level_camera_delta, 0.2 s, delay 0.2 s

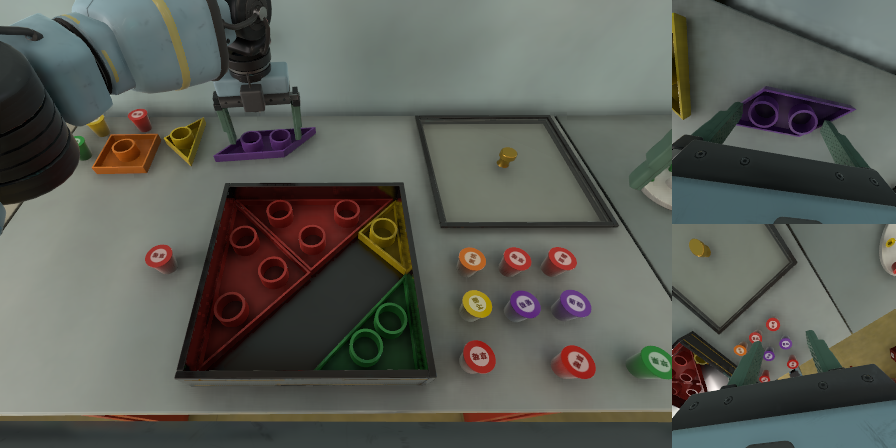R 349 241 216, 0 100 0, 90 0 -43, 60. L -131 386 476, 0 100 0, 100 0 10, 109. Base. Head 0 55. Camera 420, 0 82 58, 100 0 0

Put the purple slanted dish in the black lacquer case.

R500500500 L500502500500500500479 B500500500 E499500
